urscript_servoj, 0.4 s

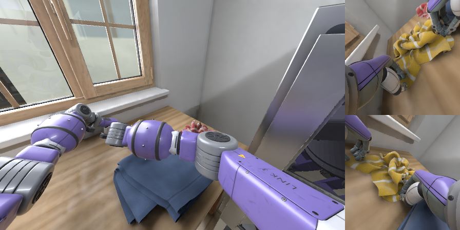R joints 104 -3 -84 67 30 -93 98, 617 75 816, 8 0 -100, 88 -47 8, 0, tips 15 49 120, 19 57 126, 4 54 124, -13 51 122. L joints 98 19 -28 32 60 -66 -57, 729 231 814, 9 6 -99, -67 74 -1, 13, tips 16 -37 121, 20 -63 124, 4 -67 124, -12 -65 122. Torso joints 346. Base. Head -9 31. Camera 197 -14 1249, 84 -13 -52, -15 -99 0
servoj([1.8163, -0.0513, -1.4716, 1.1759, 0.5183, -1.6201, 1.7063]) # right
rq_move(255) # right
set_thumb([0.015, 0.049, 0.120]) # right
set_index([0.019, 0.057, 0.126]) # right
set_middle([0.004, 0.054, 0.124]) # right
set_ring([-0.013, 0.051, 0.122]) # right
servoj([1.7166, 0.3277, -0.4925, 0.5543, 1.0515, -1.1535, -0.9944]) # left
rq_move(221) # left
set_thumb([0.016, -0.037, 0.121]) # left
set_index([0.020, -0.063, 0.124]) # left
set_middle([0.004, -0.067, 0.124]) # left
set_ring([-0.012, -0.065, 0.122]) # left
set_torso([0.346])
set_base([0.000, 0.000, 0.0000])
set_head([-0.1493, 0.5492])

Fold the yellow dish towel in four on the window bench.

servoj([1.8132, -0.0531, -1.4735, 1.1666, 0.5184, -1.6130, 1.7049]) # right
set_thumb([0.019, 0.065, 0.111]) # right
set_index([0.020, 0.040, 0.118]) # right
set_middle([0.005, 0.048, 0.121]) # right
servoj([1.7147, 0.3299, -0.4851, 0.5459, 1.0596, -1.1529, -1.0059]) # left
rq_move(203) # left
set_thumb([0.015, -0.029, 0.124]) # left
set_index([0.021, -0.064, 0.125]) # left
set_middle([0.004, -0.065, 0.125]) # left
set_base([0.000, 0.000, 0.0002])
